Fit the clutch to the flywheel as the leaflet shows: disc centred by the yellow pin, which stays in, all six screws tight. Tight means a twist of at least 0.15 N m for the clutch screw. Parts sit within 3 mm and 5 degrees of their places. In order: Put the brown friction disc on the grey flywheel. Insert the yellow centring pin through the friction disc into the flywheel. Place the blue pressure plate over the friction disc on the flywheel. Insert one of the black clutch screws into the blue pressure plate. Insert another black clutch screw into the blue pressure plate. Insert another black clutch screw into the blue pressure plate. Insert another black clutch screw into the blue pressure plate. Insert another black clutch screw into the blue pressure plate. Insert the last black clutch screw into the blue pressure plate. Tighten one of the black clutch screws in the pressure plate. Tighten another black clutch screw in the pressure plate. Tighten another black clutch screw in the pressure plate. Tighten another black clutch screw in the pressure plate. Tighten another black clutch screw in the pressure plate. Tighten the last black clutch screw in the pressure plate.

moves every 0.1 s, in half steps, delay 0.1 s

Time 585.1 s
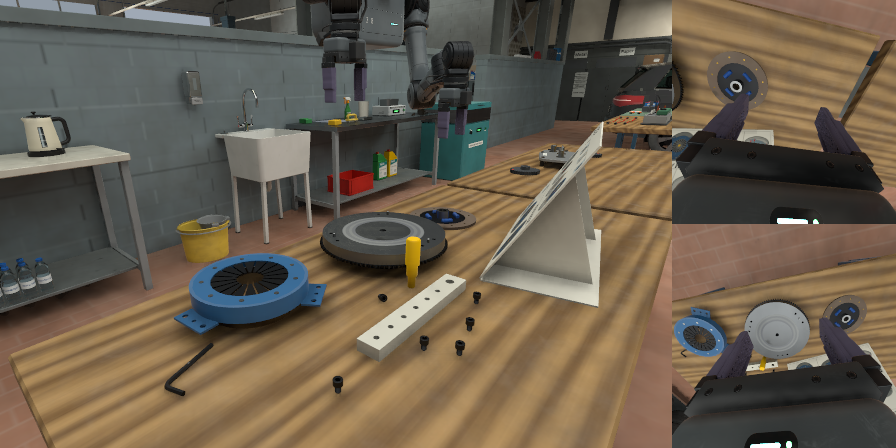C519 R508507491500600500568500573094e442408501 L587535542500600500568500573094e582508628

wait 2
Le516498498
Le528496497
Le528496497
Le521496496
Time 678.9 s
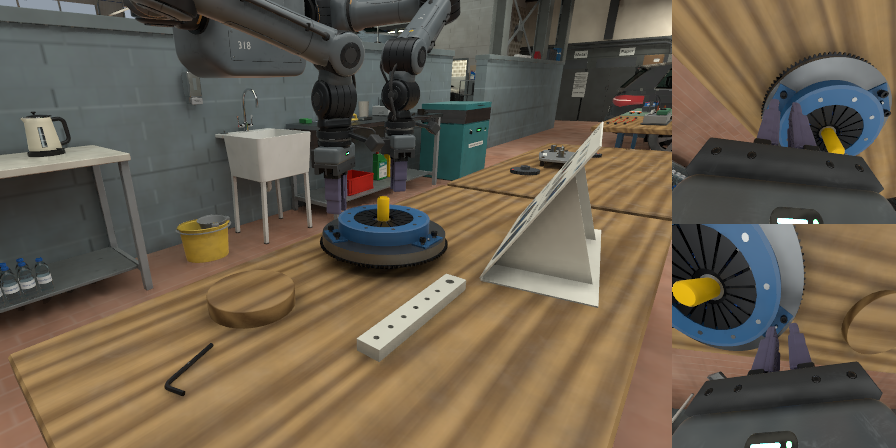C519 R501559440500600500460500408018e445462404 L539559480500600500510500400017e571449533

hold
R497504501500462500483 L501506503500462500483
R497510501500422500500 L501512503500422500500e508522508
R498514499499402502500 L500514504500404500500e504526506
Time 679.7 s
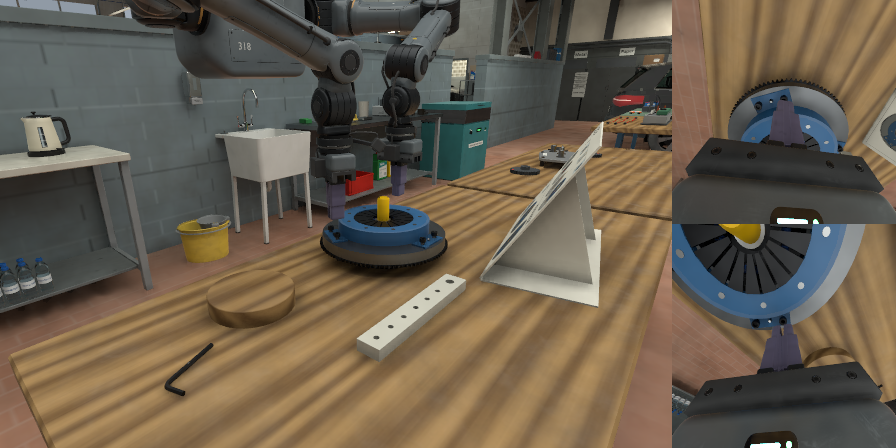C519 R501563439500600499546500411000e447458405 L539563481500600500584500445000e572457536

R500518500500394500500 L502518501500392500500e500538511
R500518500500396500500 L500520500500396500500e499534508
R500520500500400500500 L500522500500402500500e498532506
R504516502500414500500 L499518497500414500500
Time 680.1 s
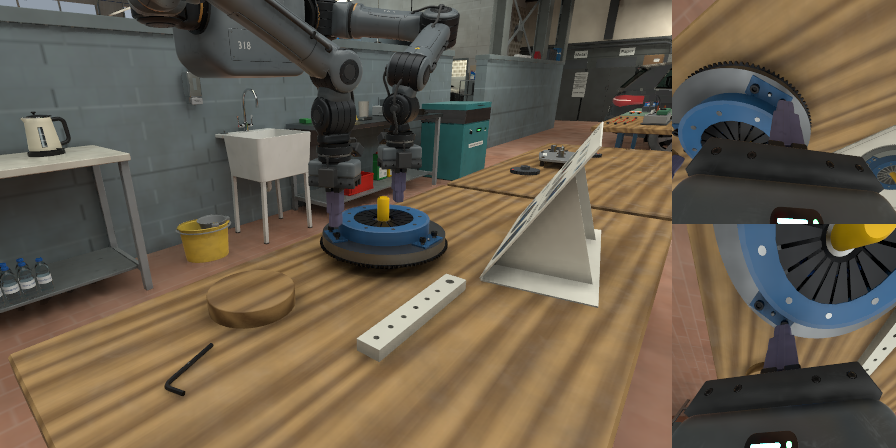C519 R501567439500600500596500472000e451455406 L539567481500600500597500523000e572465538

R504514502500430500500 L498514495500430500500
R504512502500452500500 L499510497500454500500
R500508500500482500500 L498510499
R502508501500538500500 L500508500500538500500
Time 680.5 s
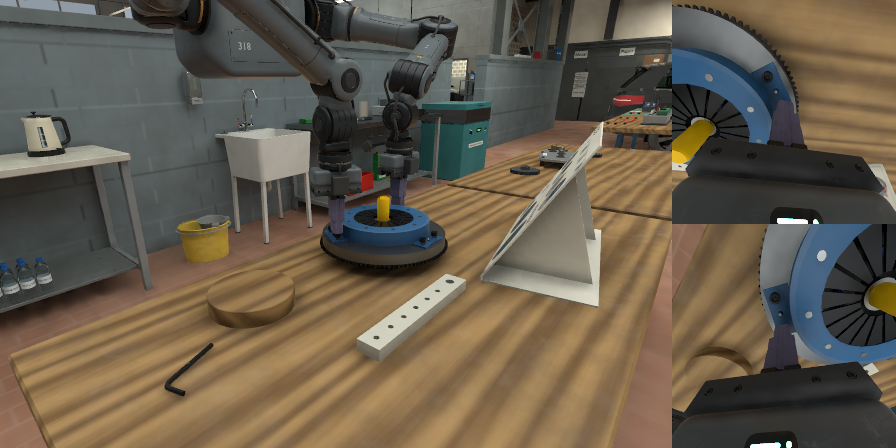C519 R501570439500600499597500525000e454453408 L539570481500600500572500569000e571471539

R500508500500592500500 L500508500500590500500e499478487
R500508500501614498500 L500508500498614499500e498474484
R500508500501618498500 L498508499500618500500e498474484
R500508500500618500500 L498508499500618500500e495478481
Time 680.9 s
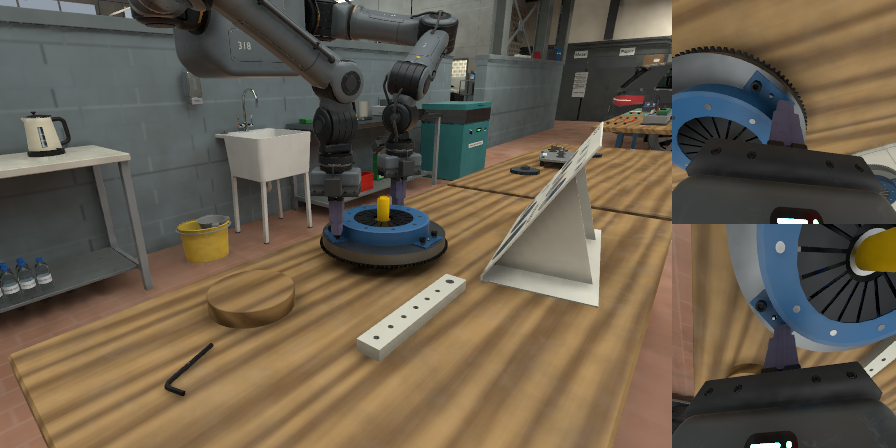C519 R501571440500600500596500472000e452458407 L539571480500600500597500523000e571467537

R500508500500618500500 L499508502500620500500e496474483
R500508500500618500500 L499508502500620500500e494474482
R500508500500618500500 L499508502500618500500e494472482
R500508500498620499500 L499508502500618500500e492474479
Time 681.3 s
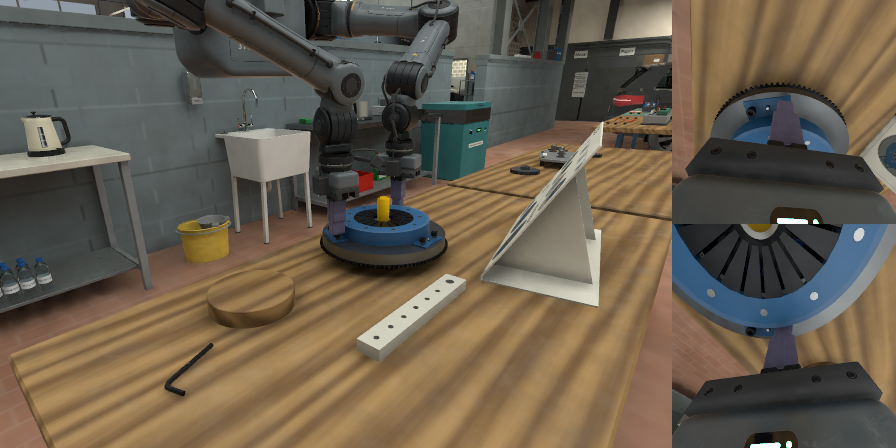C519 R501571440499600500539501408000e448465406 L539571480500600500579500439000e570461533

R501508498498620499500 L499508502500618500500e493474482
R501508498500618500500e487530501 L501508503500618500500e498490488
R501508498500618500500e487528501 L501508503500620500500e500506500
R501508498500618500500e488528503 L501508503500618500500e499504497
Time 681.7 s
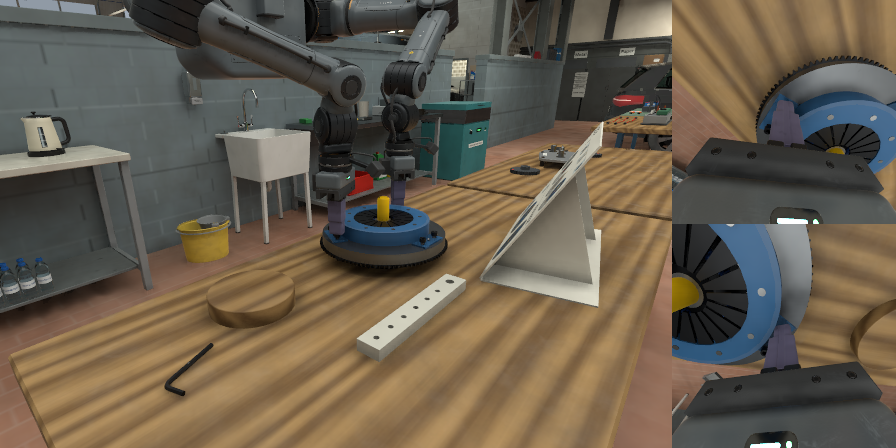C519 R501571440499600500453500412000e445471405 L539571480500600500502500400000e569456530

R501508498498618499500e493516501 L501508503500618500500e500506500
R501508498498618499500e497506501 L501508503498618499500e502502496
R501508498500618500500e497508501 L503508503498618499500e500504500
R500508500500618500500e500504500 L503508503500618500500e497506501
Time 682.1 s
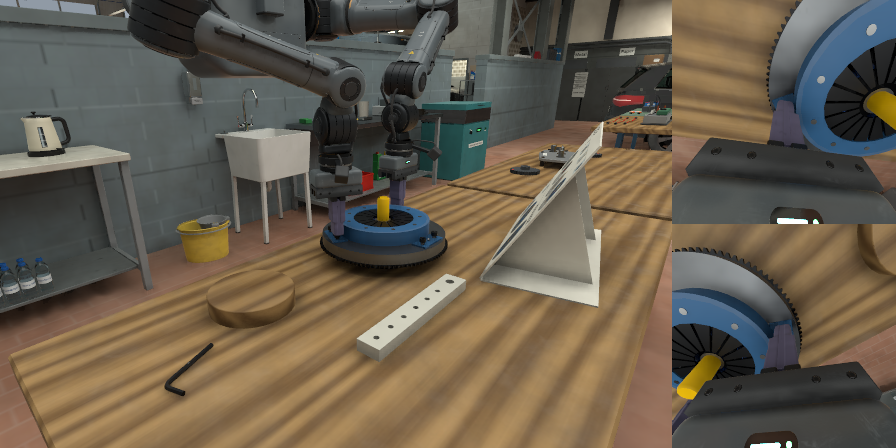C519 R501571440500600500405500470000e443474406 L539571480499600500431500427000e569455530

R500508500500618500500e497508501 L504508502501618498500e499504497
R500508500500618500500e500502500 L504508502501620498500e498506499
R500508500500620500500e499506502 L504508502500618500500e500506500
R500508500500618500500e499504502 L504508502500618500500e503506499
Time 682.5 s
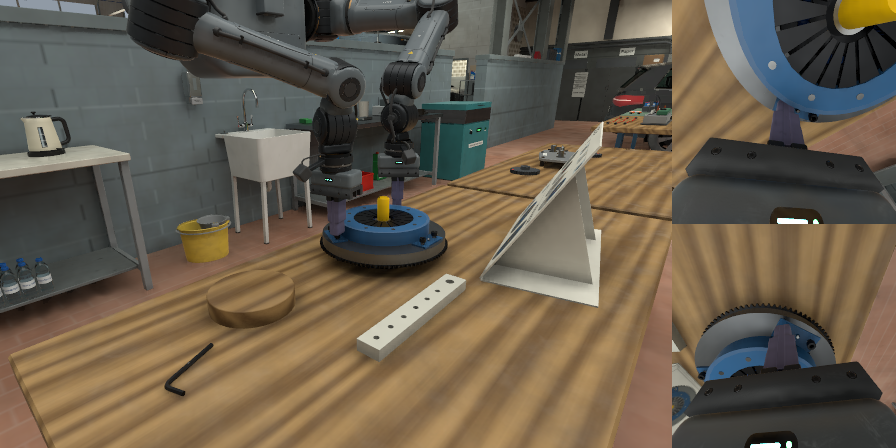C519 R501571440500600500424500565000e443474405 L539571480500600500402500519000e569456530

R500508500500618500500e499504502 L502508501498618499500e503506499
R500508500500618500500e499506502 L503508499500618500500e502502496
R500508500500618500500e500504500 L503508499500618500500e497506501
R500506500500618500500e497510501 L503506499500618500500e497498497
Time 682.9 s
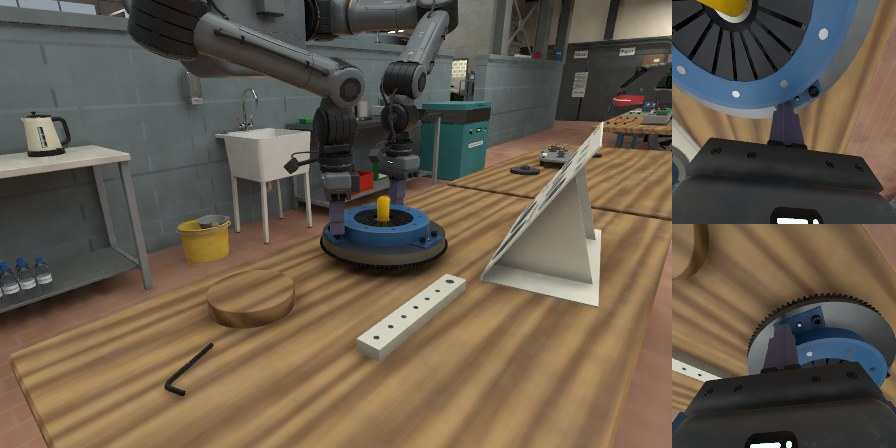C519 R501571440500600500502500600000e443475406 L539571481500600501453499588000e569455530

R500504500500610500500 L503504499498612499500
R500502500500568500500 L501504498498570499500
R500502500501526498500 L501504498500524500500
hold
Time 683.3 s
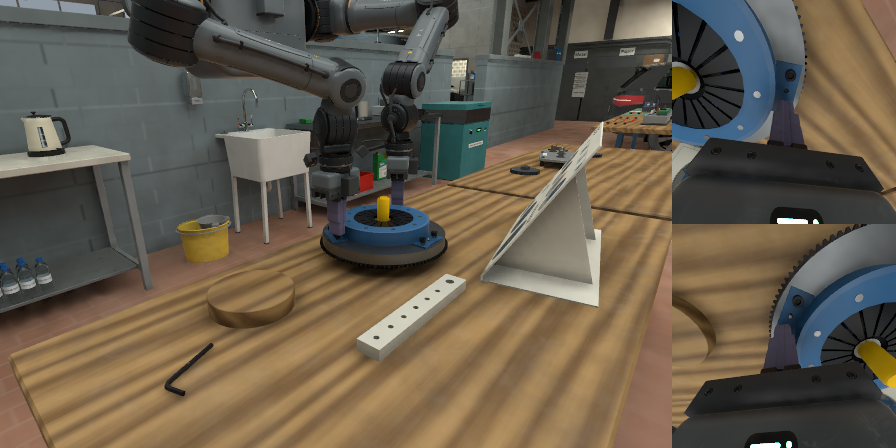C519 R501571440500600500566500575000e442477406 L539571481500600500522500598000e568453528

hold
R498498499500450500500 L502498501500452500500
R499494497500400500500e508476497 L501494503500402500500
R501494498500384500500 L501496503500386500500
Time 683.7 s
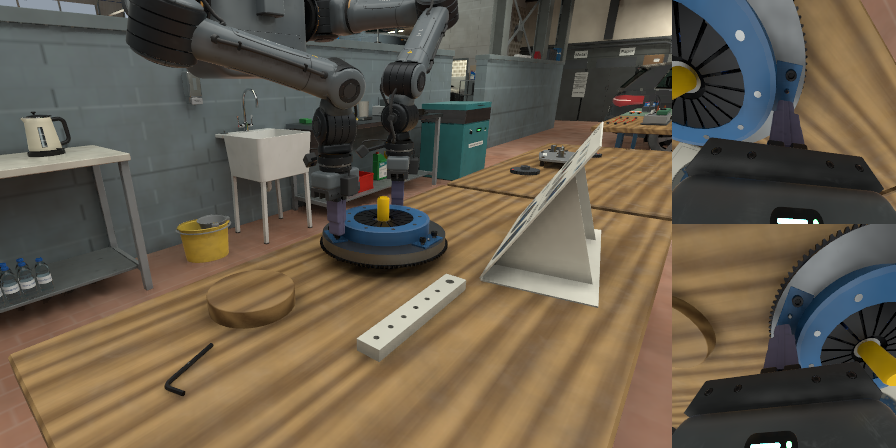C519 R501571440500600500559500581000e442477406 L539571480500600500511500599000e569454529

R500498500500384500500e513474499 L500498500498384499500
R497500501500384500500 L500500500500382500500
R497500501500384500500e512472498 L500502500500384500500
R500500500500384500500 L500502500501384498500
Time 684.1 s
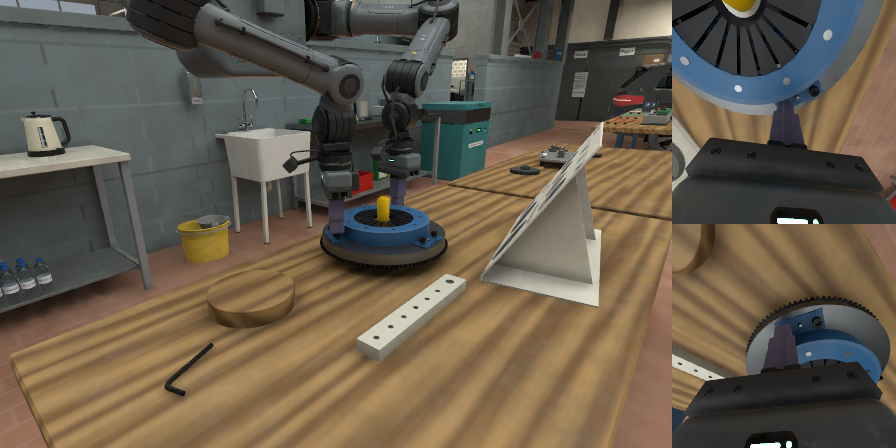C519 R501570440500600500474500597000e444471405 L539570481499600500430500571000e571461534

R502500501500384500500 L500500500500384500500
R500500500500384500500e514472502 L500500500500384500500e500524511
R500500500500382500500 L499502502500384500500
R501500498500382500500e517472505 L501500498500384500500
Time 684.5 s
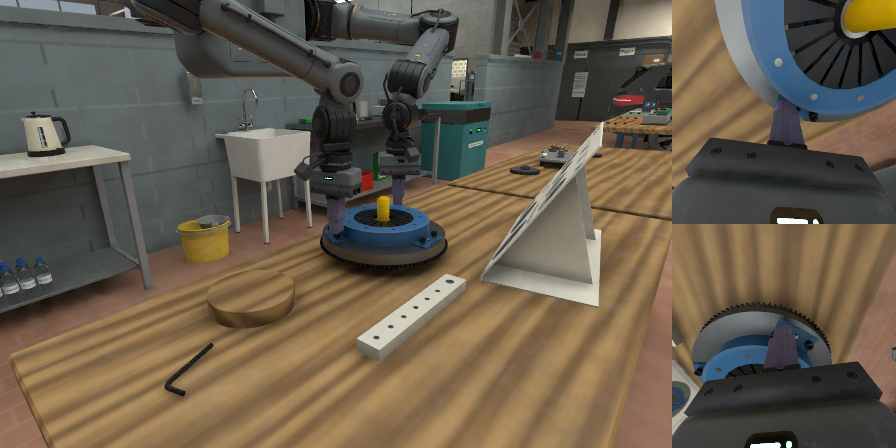C519 R501570440500600500409500541000e447465405 L539570481500600500400500491000e572467537

R500502500500384500500 L500502500500382500500
R500500500501384498500e518470508 L500502500501384498500
R497500501500384500500 L500500500500384500500e500500500
R500500500500384500500 L500500500500384500500
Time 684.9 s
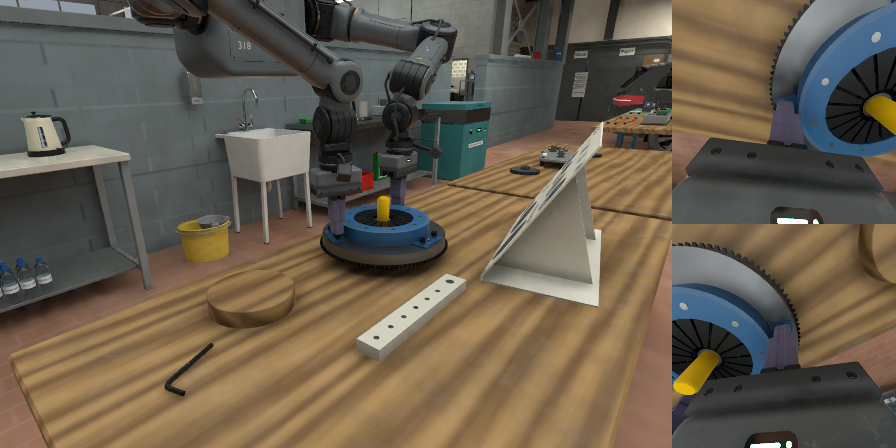C519 R501570440500600500411500454000e451458406 L539570481500600500445500417000e571473540

R500500500500384500500e506490502 L501500503500384500500e500502500
R500498500500384500500e496502498 L500500500500384500500e499498497
R500502500500384500500 L501500498500384500500e499502497
R501502498500384500500e498502499 L500500500500382500500e499500497
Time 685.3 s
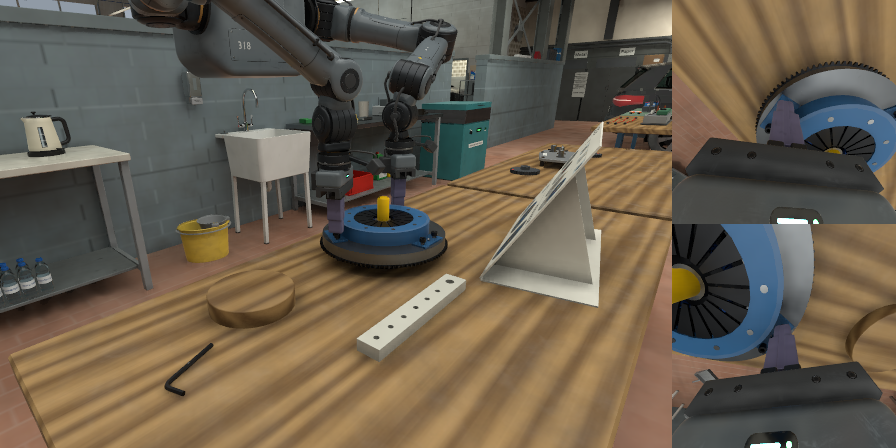C519 R501570440500600500469500405000e453455407 L539570481500600500519500402000e571472540

R500500500500384500500e496504498 L500500500500382500500e499498497
R500500500500384500500e498502499 L498500499500384500500e500494496
R502500501500382500500e500500500 L498500499500384500500
R502500501502384501500e502498501 L501500498500384500500e499500497
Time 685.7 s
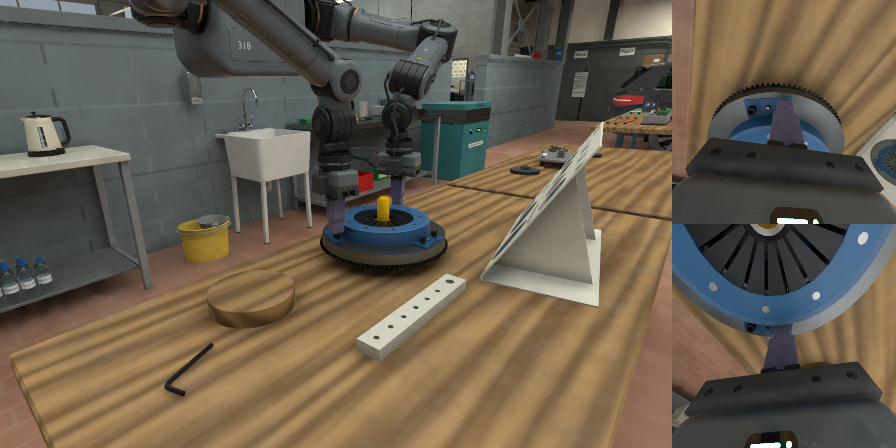C519 R501570440500600499563500422000e453455407 L539570481500600500593500464000e571472539

R502500501502384501500 L500502500500384500500
R503502499500384500500 L501502498500384500500e498516506
R500506500500400500500 L500508500500400500500
R499508502500482500500 L500508500500482500500
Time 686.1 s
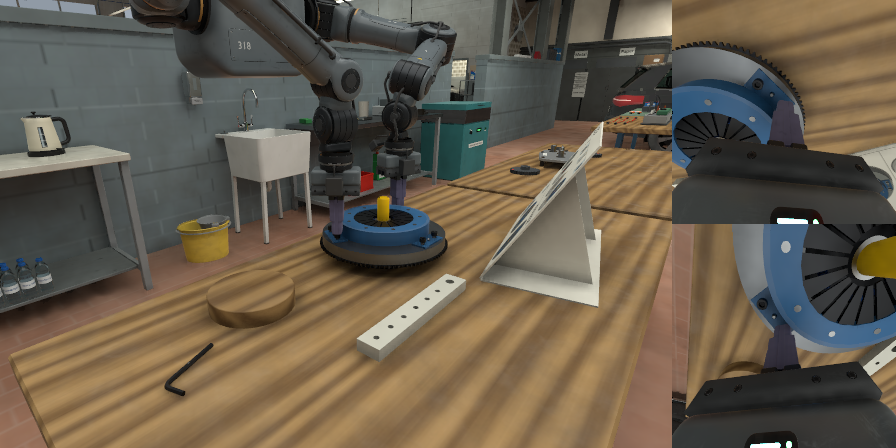C519 R502570440500600500600500500000e455452409 L539570480500600500587500549000e571474540

R498508499500570500500 L498508499499570502500e501484492
R500508500500610500500 L498508499500610500500
R500508500500618500500 L498508499500618500500
R500508500500620500500 L497508501500620500500
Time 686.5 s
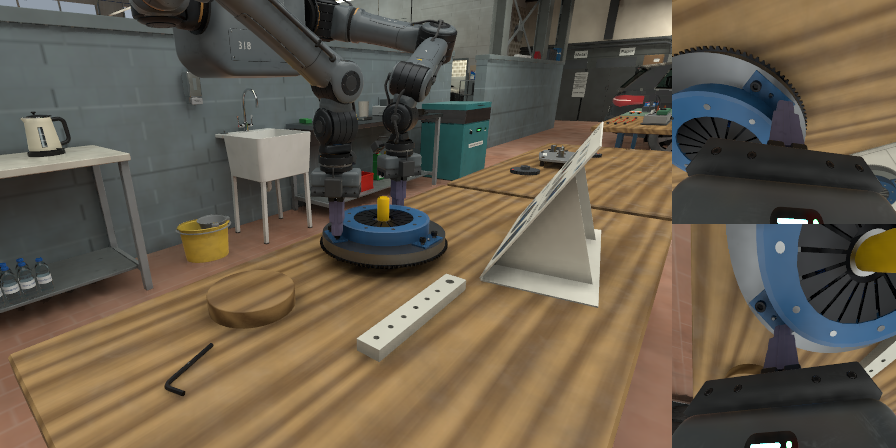C519 R501571440500600500599500484000e454455408 L539571480500600500594500534000e571472539

R500508500500620500500 L497508501500620500500e500474485
R500508500498618499500 L499508502500620500500e499478487
R500508500498618499500 L499508502500620500500e499484491
R500508500500620500500 L498508504500620500500
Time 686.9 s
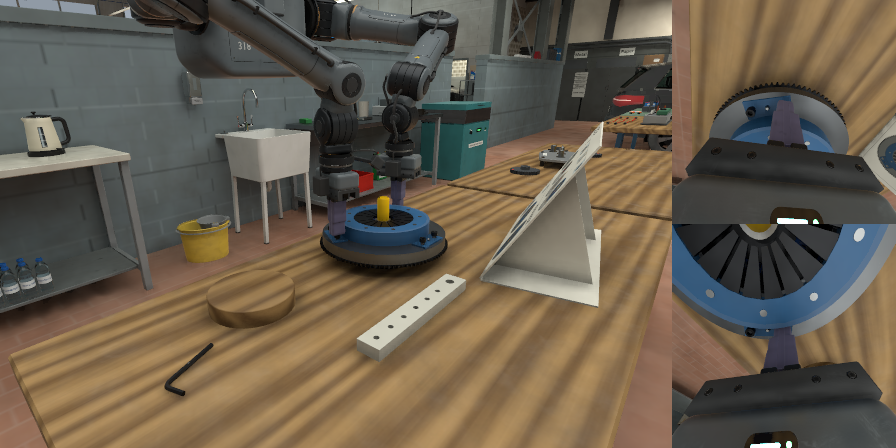C519 R501571440499600500540500408000e450463406 L539571480500600500579500439000e571467536

R500508500501620498500e486528498 L498508504500620500500
R500508500498620499500e490516498 L500508504500620500500
R500508500500620500500e491522501 L500508504501618498500
R500508500500620500500e488532502 L501508503501618498500
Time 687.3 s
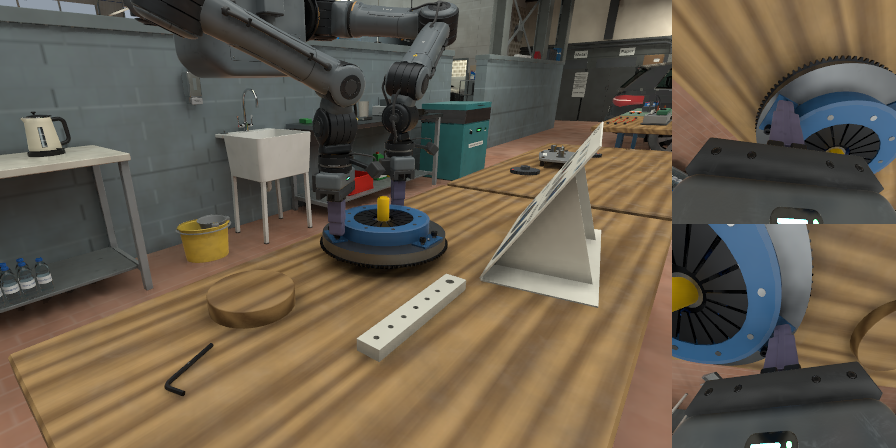C519 R501571440500600500453500412000e447467405 L539571480499600499502499400000e571462534

R500508500500618500500e487530501 L501508503500620500500
R500508500500618500500e487530501 L503508503500620500500e494486489
R500508500500618500500e488530503 L503508503501620498500e498494490
R500508500500620500500e495514502 L503508503501618498500e499504497
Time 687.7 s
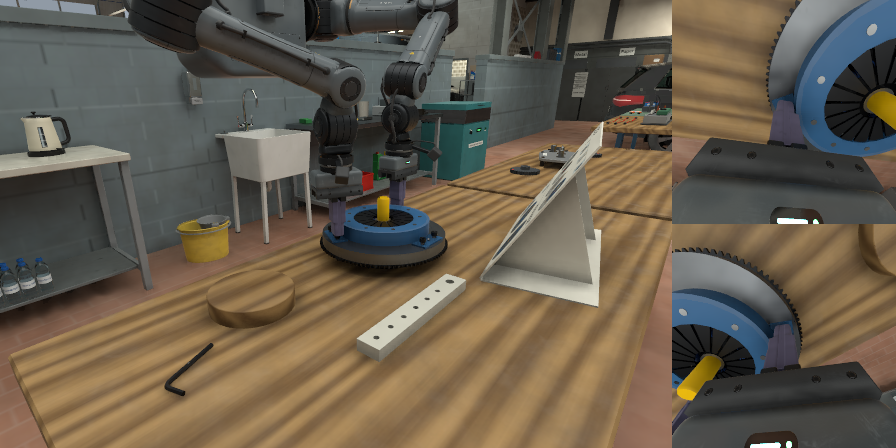C519 R502571440500600500405500470000e444473405 L539571480499600500431499427000e569456530

R499508502500620500500e497506501 L504508502500618500500e501504498
R499508502500618500500e497506501 L504508502500620500500e503502499
R499508502500618500500e500504500 L504508502498620499500e498508504
R499508502500620500500e497508501 L504508502498618499500e498504499
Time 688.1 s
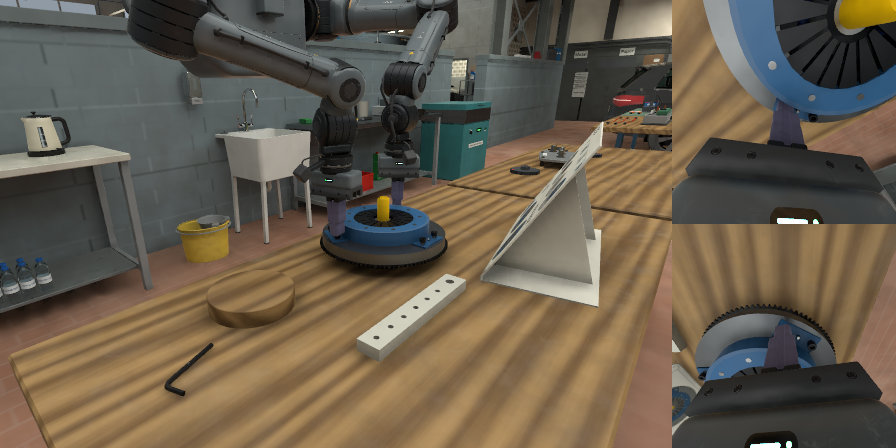C519 R501571439500600500423500564000e443475406 L538571480499600500402499519000e569456530

R499508502500620500500e500504500 L504508500500618500500e494502498
R502508501501618498500e499504502 L503508499500620500500e502506496
R502508501501618498500e500500500 L503508499498618499500
R502506501501620498500e499506502 L503506499498618499500
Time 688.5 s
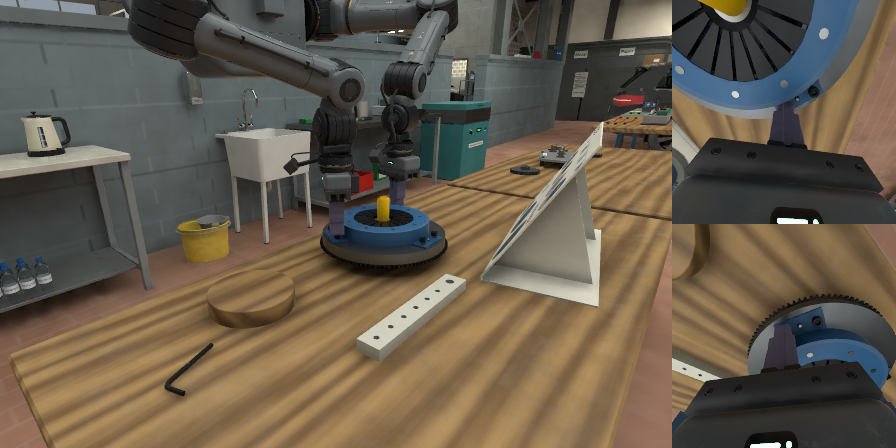C519 R501571440500600499502501600000e443475406 L539571481499600501453499588000e569456530

R502504501500612500500 L501504498498612499500
R502502501500570500500 L501504498500570500500
R503502499501526498500 L501504498500526500500
hold
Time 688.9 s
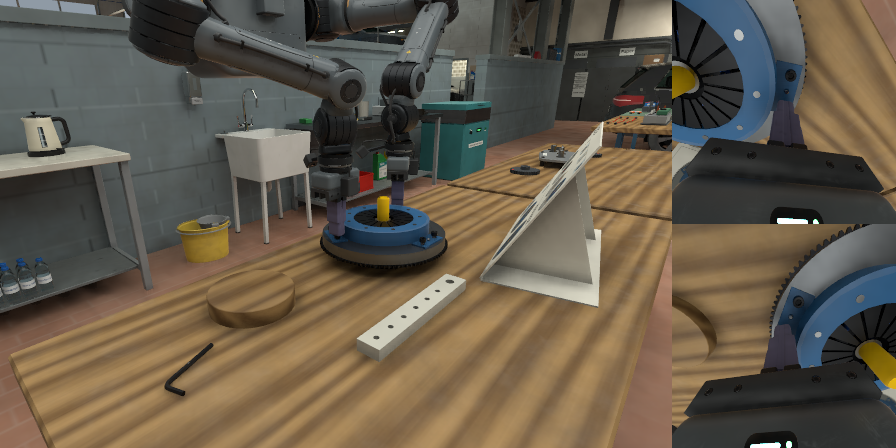C519 R501571440499600499569501573000e443477406 L539571481500600500523500597000e567451526

hold
R501498498500450500500 L502498501500452500500
R499494497500402500500e507474494 L502494501500402500500
R498494499500386500500 L502496501500386500500
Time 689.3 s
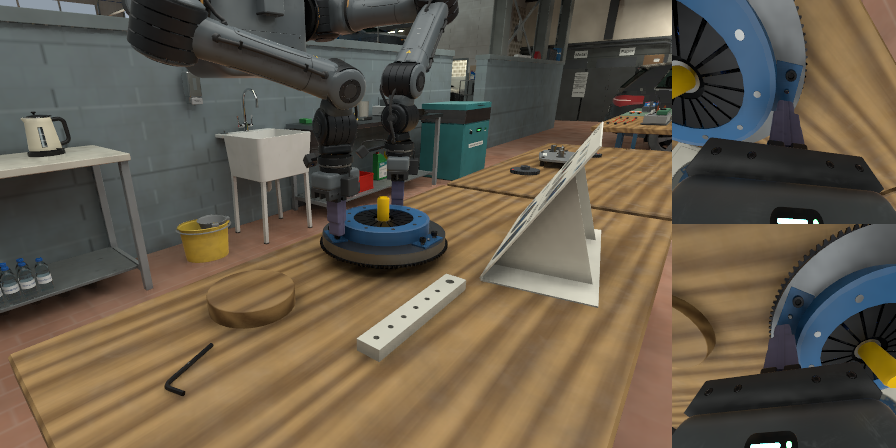C519 R501571440500600500558500581000e443476406 L539571481500600500511500599000e568452527

R498498499500384500500 L499500502500386500500
R500500500500384500500e510470498 L499500502501384498500
R500500500500384500500 L500500500501384498500
R500500500500384500500 L501500498500384500500
